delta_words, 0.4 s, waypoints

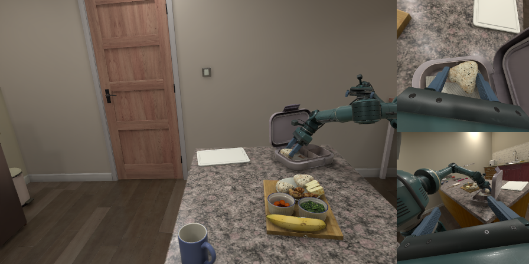R 900 342 1475, -59 7 -81, -81 -1 59, 110. L 420 536 1192, -58 81 4, 7 0 100, 63. Base. Camera 597, -2 32 95, 100 7 0

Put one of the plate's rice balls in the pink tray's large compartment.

R right 0 L right 1 down 26 close 1
